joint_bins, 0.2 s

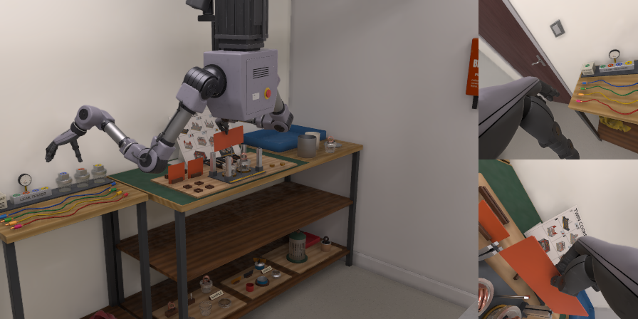R joints -4 42 102 5 -62 15, 470 -569 253, 0 -46 -89, 99 -13 7, 0, tips 15 39 124, 21 50 126, 5 51 125, -12 43 56, -28 40 51. L joints 22 19 100 0 -84 34, 578 428 327, 12 -3 -99, -83 -55 -9, 96, tips 15 12 123, 26 -105 124, 5 -106 125, -16 -106 122, -40 -102 103. Torso joints 769. Base. Camera -1090 1722 897, 52 -81 -28, -84 -54 0

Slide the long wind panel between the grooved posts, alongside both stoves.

128 126 127 126 129 127 0 128 128 128 128 128 128 128 128 128 128 128 128 128 128 128 128 128 128 128 128 128 255 128 128 128 128 128 128 128 128 128 128 128 128 128 128 128 128 128 128 128
